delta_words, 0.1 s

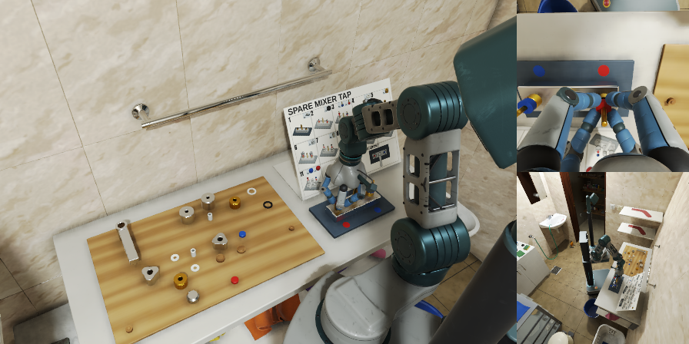R 256 840 815, 0 100 0, -96 0 27, 18, tips 0 -17 157, 19 0 157, 0 20 157, -18 0 156. Base. Camera 916, 1 67 74, 100 -2 0

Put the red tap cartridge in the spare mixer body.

R down 6 close 15t500513493i485501492m499480489r514501493 B500500500
